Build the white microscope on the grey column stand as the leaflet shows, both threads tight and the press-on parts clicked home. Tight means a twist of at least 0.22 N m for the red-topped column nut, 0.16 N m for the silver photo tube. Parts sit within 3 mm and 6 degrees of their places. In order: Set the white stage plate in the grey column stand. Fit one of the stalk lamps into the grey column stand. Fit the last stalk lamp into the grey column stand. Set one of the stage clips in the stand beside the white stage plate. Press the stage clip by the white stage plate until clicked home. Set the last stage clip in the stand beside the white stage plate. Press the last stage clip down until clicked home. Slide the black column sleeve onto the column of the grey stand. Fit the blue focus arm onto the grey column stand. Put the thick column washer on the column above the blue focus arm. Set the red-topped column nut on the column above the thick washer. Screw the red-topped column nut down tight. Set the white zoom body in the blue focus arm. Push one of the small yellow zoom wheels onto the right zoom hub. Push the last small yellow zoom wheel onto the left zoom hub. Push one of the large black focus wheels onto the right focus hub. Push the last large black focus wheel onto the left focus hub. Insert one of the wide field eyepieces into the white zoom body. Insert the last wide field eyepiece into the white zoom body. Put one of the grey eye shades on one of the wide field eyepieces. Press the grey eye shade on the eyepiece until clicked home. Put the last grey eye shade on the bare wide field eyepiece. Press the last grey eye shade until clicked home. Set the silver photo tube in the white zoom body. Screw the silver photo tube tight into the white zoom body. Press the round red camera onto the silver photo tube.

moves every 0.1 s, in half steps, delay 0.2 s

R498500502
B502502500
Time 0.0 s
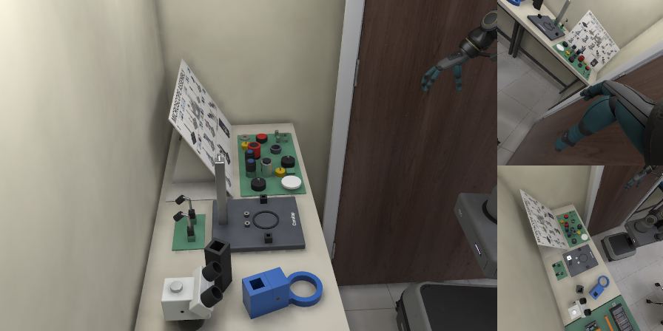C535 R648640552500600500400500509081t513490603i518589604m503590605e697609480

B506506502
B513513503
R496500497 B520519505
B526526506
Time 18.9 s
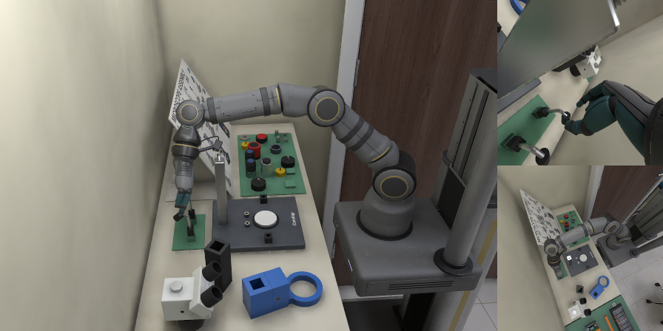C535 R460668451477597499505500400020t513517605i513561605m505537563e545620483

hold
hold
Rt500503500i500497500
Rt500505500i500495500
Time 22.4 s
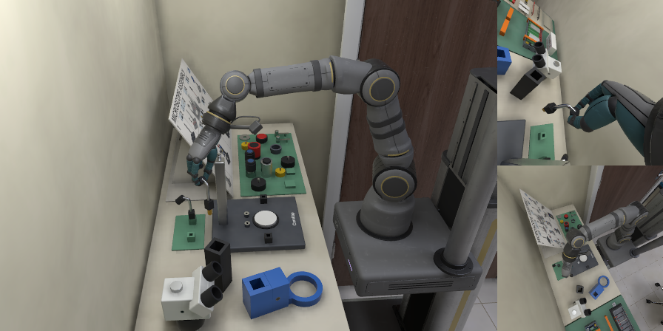C535 R481645443491600500421493439005t513526604i513550605m505537553e581598473

R574576473498564489500
R570582475498558489500
R565576478498550491500
R554566482499540494500
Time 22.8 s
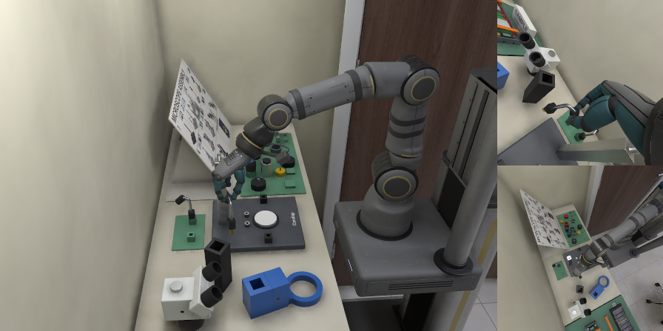C535 R493656439496600500404496472005t513526604i513550605m505537553e595597469

R535542488501524496500
R515520495500512498500
hold
hold
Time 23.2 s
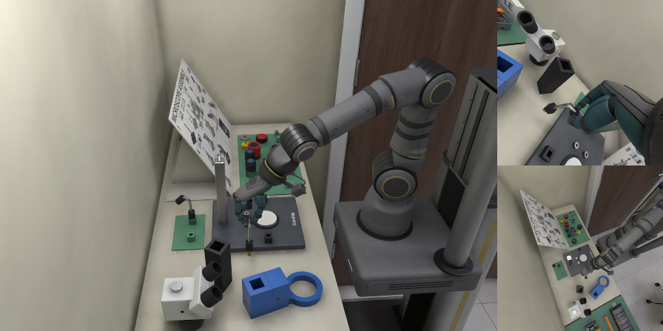C535 R502666436499600500400499494005t513526604i513550605m505537553e599598467

hold
B500499500
B500490500
B499477500
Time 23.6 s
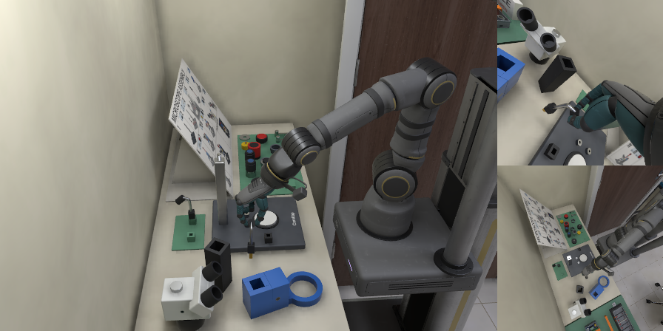C535 R502667436500600500400500495005t513526604i513550605m505537553e599598467

B499468500
B499470500
B499483500
hold
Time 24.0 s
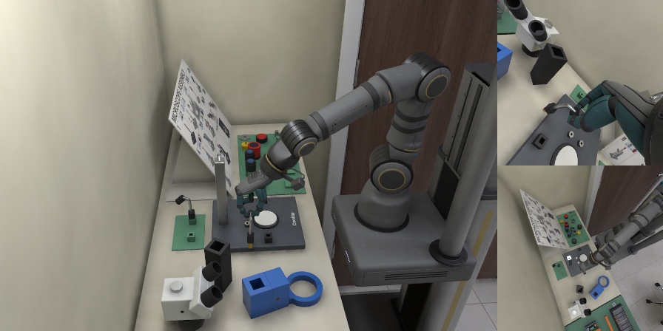C535 R502667447500600500400500495005t513526604i513550605m505537553e598598478

hold
hold
hold
hold
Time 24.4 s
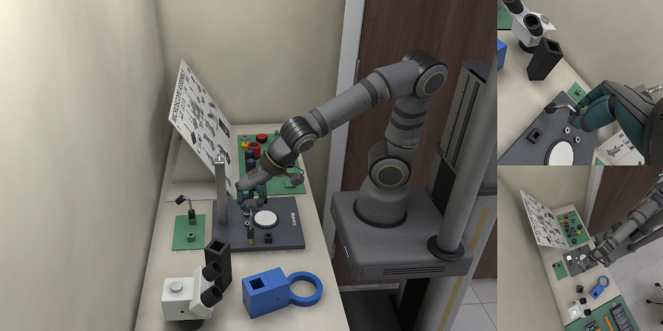C535 R502667448500600500400500495005t513526604i513550605m505537553e598598479

hold
R520476502511500498500
R540456504521500498500
R552446504533500498500
R550458503535500497500
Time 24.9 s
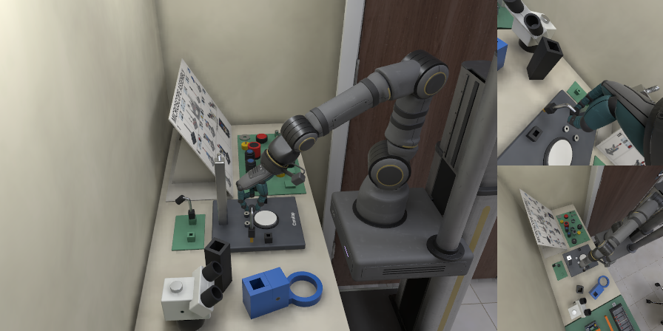C535 R505664448500600505400501495005t513526604i513550605m505537553e602598479

R534490502529500497500
R518522501517500497500
R506530501
R500518500502500498500
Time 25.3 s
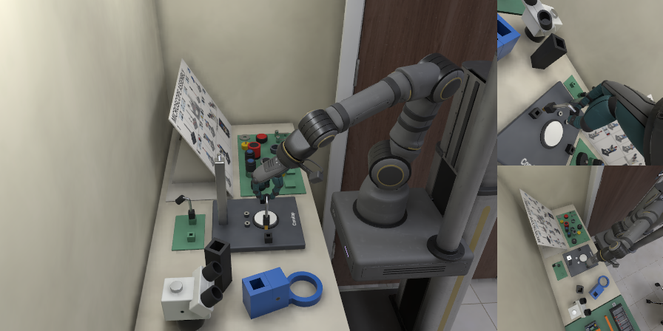C535 R512661449501597523400503495005t514526604i513550605m505537553e607599477

hold
hold
hold
hold
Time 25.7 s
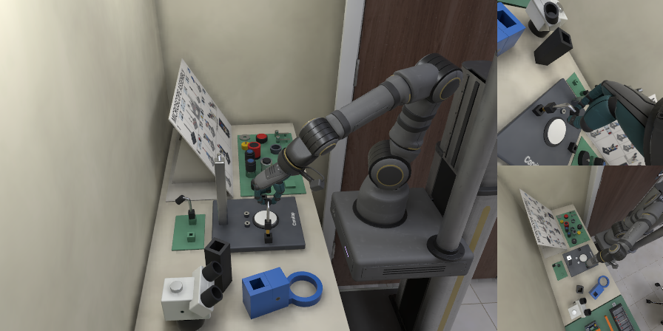C535 R512663449502597524400503495005t514526604i513550605m505537553e606599477

hold
R498500502
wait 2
R498500502
R497504504498496498500
R497506504498494498500
R497508504499492496500
R498508502498494498500
R498510502498496498500
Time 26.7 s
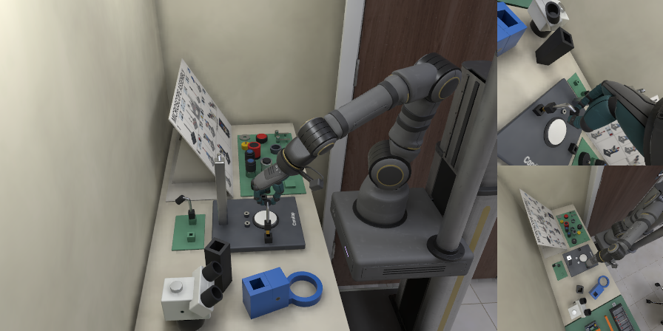C535 R512664449502597523400504492005t514526604i513550605m505537553e605599477

R500510502
R500510502
R498510502
R498510502t500513496m500501499
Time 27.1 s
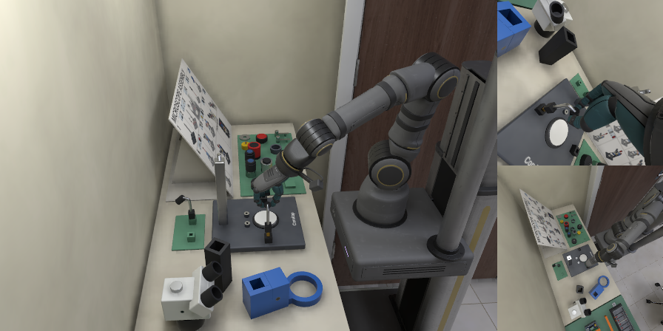C535 R512665449503597523401505490005t514526604i513550605m505537553e605599477

R498510502
R500510502
R500510502
R500510500
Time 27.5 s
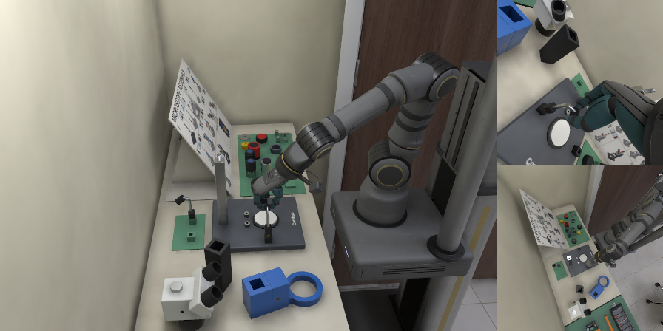C535 R512667449503597523401505490006t513526604i513550605m505538552e604599477

R498510500
R498510502
R498508502
R498500502
